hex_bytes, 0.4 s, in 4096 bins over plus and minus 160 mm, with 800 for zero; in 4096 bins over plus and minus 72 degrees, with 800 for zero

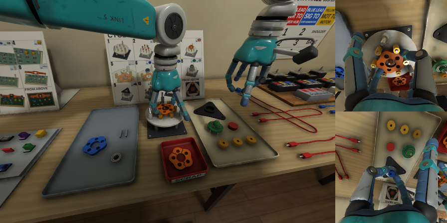R 210 149 299, -1 100 1, -94 -1 35, 15, tips 0 -13 123, 87 0 116, 0 15 124, -79 0 120. L -6 217 301, -1 100 0, 68 0 73, 51, tips 0 32 123, 76 0 122, 0 -33 122, -85 0 118. Base. Head -10 38. Camera 287, 0 62 79, 100 0 0

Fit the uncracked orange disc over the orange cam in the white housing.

800800800800800800FFE8008008008008008008008008008008008008007FC80C800800800B53800800800800800800800800800800800800800800800800800
